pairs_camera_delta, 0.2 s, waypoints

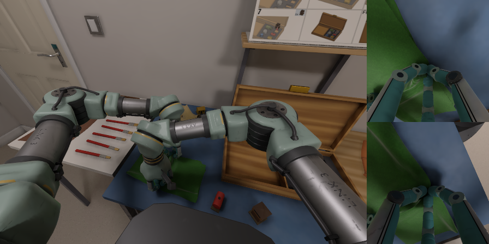R -88 221 529, -1 77 63, -99 9 -12, 3, tips 0 -11 147, 8 5 148, -7 5 147. L -43 135 629, 1 75 66, 38 -61 69, 0, tips 0 5 148, 7 -4 147, -10 -5 147. Base. Head 15 40. Camera 526, 0 -76 -64

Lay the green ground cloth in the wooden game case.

R: position x=+0 y=+2 z=+2 rotation rx=-0.2 ry=+0.0 rz=-0.1 grip=+7 thumb thumb_x=+0 thumb_y=+17 thumb_z=-9 index index_x=-23 index_y=-14 index_z=-17 middle middle_x=+18 middle_y=-11 middle_z=-14 | L: position x=+0 y=+1 z=+1 rotation rx=+0.0 ry=-0.1 rz=+0.0 grip=+16 thumb thumb_x=+0 thumb_y=-18 thumb_z=-11 index index_x=-23 index_y=+13 index_z=-16 middle middle_x=+24 middle_y=+14 middle_z=-16 | base forward=+0 left=+0 turn_left=+0.0
